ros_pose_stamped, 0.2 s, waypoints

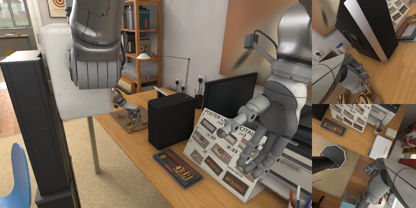R 278 -502 527, -79 1 -61, 61 0 -79, 104, tips 9 -10 133, 25 112 135, 7 113 135, -11 113 131. L 336 442 91, 5 -1 -100, -98 21 -6, 6, tips 17 -39 135, 26 -60 135, 7 -61 135, -11 -44 72. Base. Camera 30 -735 750, 34 85 -40, 93 -37 0
right_pose: {position: {x: 0.2779, y: -0.5023, z: 0.5272}, orientation: {x: -0.637, y: -0.633, z: 0.309, w: 0.312}}
right_gripper: {position: 0.1037}
right_thumb: {thumb_x: 0.0088, thumb_y: -0.0100, thumb_z: 0.1331}
right_index: {index_x: 0.0249, index_y: 0.1123, index_z: 0.1349}
right_middle: {middle_x: 0.0065, middle_y: 0.1127, middle_z: 0.1353}
right_ring: {ring_x: -0.0114, ring_y: 0.1132, ring_z: 0.1313}
left_pose: {position: {x: 0.3359, y: 0.4420, z: 0.0915}, orientation: {x: -0.628, y: 0.777, z: -0.023, w: 0.017}}
left_gripper: {position: 0.0057}
left_thumb: {thumb_x: 0.0165, thumb_y: -0.0388, thumb_z: 0.1348}
left_index: {index_x: 0.0257, index_y: -0.0603, index_z: 0.1354}
left_middle: {middle_x: 0.0069, middle_y: -0.0611, middle_z: 0.1354}
left_ring: {ring_x: -0.0106, ring_y: -0.0436, ring_z: 0.0716}
base: {forward: 0.0000, left: 0.0000, turn_left: 0.000}

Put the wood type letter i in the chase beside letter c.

right_pose: {position: {x: 0.2783, y: -0.5020, z: 0.5273}, orientation: {x: -0.637, y: -0.633, z: 0.309, w: 0.313}}
right_thumb: {thumb_x: 0.0088, thumb_y: -0.0099, thumb_z: 0.1331}
right_index: {index_x: 0.0249, index_y: 0.1122, index_z: 0.1349}
right_middle: {middle_x: 0.0065, middle_y: 0.1127, middle_z: 0.1354}
right_ring: {ring_x: -0.0114, ring_y: 0.1130, ring_z: 0.1314}
left_pose: {position: {x: 0.3392, y: 0.4451, z: 0.0912}, orientation: {x: -0.558, y: 0.829, z: -0.020, w: 0.014}}
left_gripper: {position: 0.0245}
left_thumb: {thumb_x: 0.0155, thumb_y: -0.0298, thumb_z: 0.1338}
left_index: {index_x: 0.0257, index_y: -0.0723, index_z: 0.1354}
left_middle: {middle_x: 0.0069, middle_y: -0.0721, middle_z: 0.1354}
left_ring: {ring_x: -0.0106, ring_y: -0.0436, ring_z: 0.0717}
base: {forward: 0.0001, left: 0.0000, turn_left: 0.000}
